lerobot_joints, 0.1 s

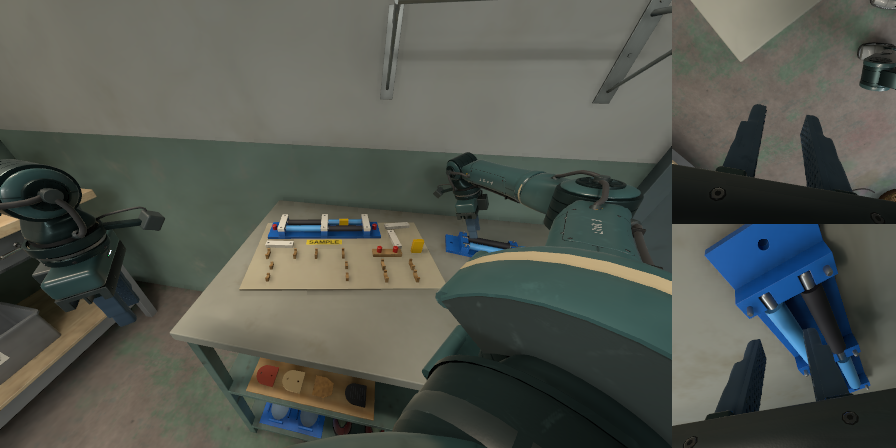R joints 83 89 -92 61 -106 97 -42, 247 -738 884, -38 -19 -90, 26 -96 10, 33. L joints 119 15 -120 86 -59 73 139, 486 57 970, 0 1 -100, -99 16 0, 30. Torso joints 341. Base. Head -40 34. Camera 97 -57 1287, 63 -53 -56, -65 -76 0
{"right_j1.pos": 82.6, "right_j2.pos": 89.2, "right_j3.pos": -91.6, "right_j4.pos": 61.1, "right_j5.pos": -106.5, "right_j6.pos": 96.6, "right_j7.pos": -42.3, "right_grip.pos": 30, "left_j1.pos": 119.4, "left_j2.pos": 15.3, "left_j3.pos": -120.1, "left_j4.pos": 86.2, "left_j5.pos": -59.2, "left_j6.pos": 73.4, "left_j7.pos": 139.4, "left_grip.pos": 28, "t1.pos": 340.9, "forward.pos": 0.0, "left.pos": 0.0, "turn_left.pos": 0.0, "pan.pos": -40.2, "tilt.pos": 34.4}

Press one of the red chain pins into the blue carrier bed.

{"right_j1.pos": 82.6, "right_j2.pos": 87.9, "right_j3.pos": -89.5, "right_j4.pos": 66.0, "right_j5.pos": -99.8, "right_j6.pos": 99.1, "right_j7.pos": -27.0, "right_grip.pos": 30, "left_j1.pos": 119.4, "left_j2.pos": 15.3, "left_j3.pos": -120.1, "left_j4.pos": 86.2, "left_j5.pos": -59.2, "left_j6.pos": 73.4, "left_j7.pos": 139.4, "left_grip.pos": 28, "t1.pos": 341.0, "forward.pos": -0.1, "left.pos": -0.1, "turn_left.pos": 0.0, "pan.pos": -40.1, "tilt.pos": 34.4}
